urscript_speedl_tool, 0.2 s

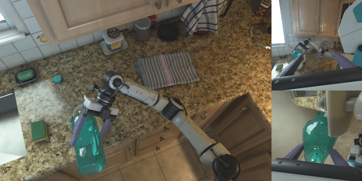R -180 863 203, -40 50 -77, 72 69 7, 98. L 3 718 -94, 10 10 99, 98 -19 -8, 128. Camera 1149, 1 90 44, 100 -1 0

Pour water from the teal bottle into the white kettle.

speedl(in_tool([0.000, 0.000, 0.000, 0.00, 0.00, 0.00]), a=5) # right
rq_move(72) # right
speedl(in_tool([0.000, 0.000, 0.000, 0.00, 0.00, 0.00]), a=5) # left
rq_move(0) # left
